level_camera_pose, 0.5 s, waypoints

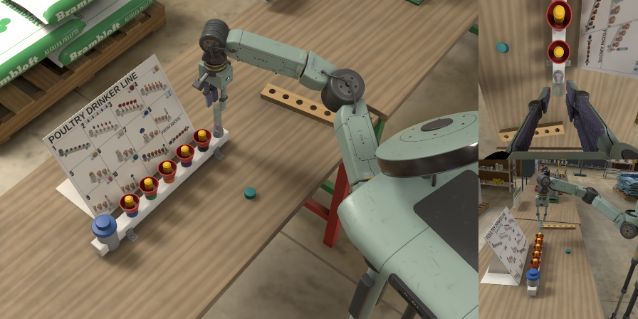R -63 1333 1233, 0 100 0, -77 0 63, 28. Base. Camera 1528, 0 79 61, 100 0 0
R484833558500600500423500563028 B500500500

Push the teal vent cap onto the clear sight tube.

R485829556500600500423500563054
